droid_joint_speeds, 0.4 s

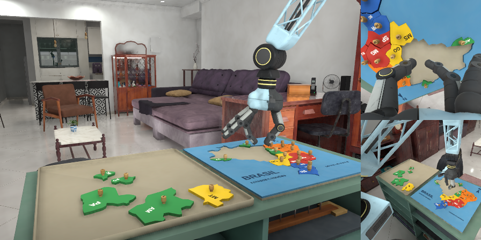R joints 52 47 30 110 -37 32 -39, 618 -292 76, 5 3 -100, 76 65 6, 20, tips 0 -23 176, 30 123 159, 0 20 178, -30 124 157. Torso joints 536. Base. Camera 102 550 326, 73 -66 -19, -67 -74 -1

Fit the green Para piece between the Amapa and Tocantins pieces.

[-0.56, -0.14, -0.26, 0.17, 0.19, -0.19, 0.97, 0.86, 0.000, 0.000, 0.000, 0.000, 0.000, 0.000, 0.000, 0.003, 0.003, 0.000, 0.000, 0.000, -0.002, 0.000, 0.000, 0.000]
